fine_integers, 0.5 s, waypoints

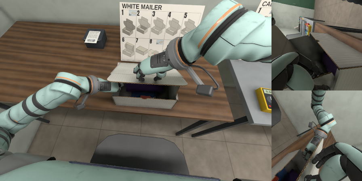R 332 -10 276, 25 0 -97, -1 100 0, 27, tips 13 19 104, 18 59 105, 3 58 105. L 378 120 134, 60 -6 -80, -1 100 -8, 13, tips 14 -16 104, 21 -41 105, 4 -43 104. Base. Head 6 54. Camera 129 8 569, 47 6 -88, 10 -100 -1
33170,-988,27601,-150,28855,13,2652,1310,1931,10449,1759,5864,10538,332,5823,10478,37750,11974,13357,-439,24931,-914,1347,1412,-1624,10425,2071,-4138,10460,435,-4323,10412,0,0,0,982,9487

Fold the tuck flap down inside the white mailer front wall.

33158,-988,27587,-154,28857,4,2638,1300,1932,10447,1742,5836,10530,329,5828,10474,37652,12114,13399,-395,24946,-974,2922,1265,-1730,10426,1811,-5831,10541,335,-5874,10537,13,13,4,990,9485
